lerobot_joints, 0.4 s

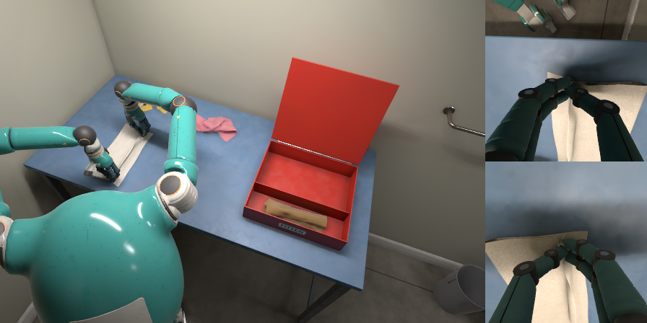R joints 112 47 -91 70 -79 86 -5, 590 -170 21, -9 -10 -99, -64 -76 14, 0, tips 0 -7 146, 12 5 148, -12 4 148. L joints 112 42 -83 112 -83 74 142, 379 -19 23, -9 -11 -99, 64 75 -15, 0, tips 0 7 146, 12 -2 146, -12 -3 147. Torso joints 417. Base. Camera -410 -204 1053, 55 -26 -79, -35 -94 7
{"right_j1.pos": 112.2, "right_j2.pos": 47.3, "right_j3.pos": -90.9, "right_j4.pos": 69.8, "right_j5.pos": -78.5, "right_j6.pos": 86.2, "right_j7.pos": -5.0, "right_grip.pos": 0, "right_thumb_x.pos": 0.0, "right_thumb_y.pos": -7.1, "right_thumb_z.pos": 146.2, "right_index_x.pos": 11.5, "right_index_y.pos": 4.6, "right_index_z.pos": 147.7, "right_middle_x.pos": -11.5, "right_middle_y.pos": 4.2, "right_middle_z.pos": 147.7, "left_j1.pos": 112.1, "left_j2.pos": 41.9, "left_j3.pos": -83.0, "left_j4.pos": 111.9, "left_j5.pos": -82.6, "left_j6.pos": 73.8, "left_j7.pos": 142.3, "left_grip.pos": 0, "left_thumb_x.pos": 0.0, "left_thumb_y.pos": 6.8, "left_thumb_z.pos": 145.5, "left_index_x.pos": 11.5, "left_index_y.pos": -1.7, "left_index_z.pos": 146.5, "left_middle_x.pos": -11.5, "left_middle_y.pos": -2.6, "left_middle_z.pos": 147.4, "t1.pos": 416.9, "forward.pos": 0.0, "left.pos": 0.0, "turn_left.pos": 0.0}

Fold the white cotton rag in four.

{"right_j1.pos": 111.9, "right_j2.pos": 48.4, "right_j3.pos": -90.8, "right_j4.pos": 71.2, "right_j5.pos": -78.8, "right_j6.pos": 85.3, "right_j7.pos": -4.7, "right_grip.pos": 0, "right_thumb_x.pos": 0.0, "right_thumb_y.pos": 10.3, "right_thumb_z.pos": 137.5, "right_index_x.pos": 11.5, "right_index_y.pos": -9.6, "right_index_z.pos": 140.7, "right_middle_x.pos": -11.5, "right_middle_y.pos": -11.3, "right_middle_z.pos": 140.0, "left_j1.pos": 112.5, "left_j2.pos": 41.3, "left_j3.pos": -83.4, "left_j4.pos": 112.0, "left_j5.pos": -83.1, "left_j6.pos": 74.0, "left_j7.pos": 143.1, "left_grip.pos": 0, "left_thumb_x.pos": 0.0, "left_thumb_y.pos": -9.1, "left_thumb_z.pos": 137.4, "left_index_x.pos": 11.5, "left_index_y.pos": 10.3, "left_index_z.pos": 140.4, "left_middle_x.pos": -11.5, "left_middle_y.pos": 11.4, "left_middle_z.pos": 140.7, "t1.pos": 416.8, "forward.pos": 0.0, "left.pos": -0.1, "turn_left.pos": 0.0}
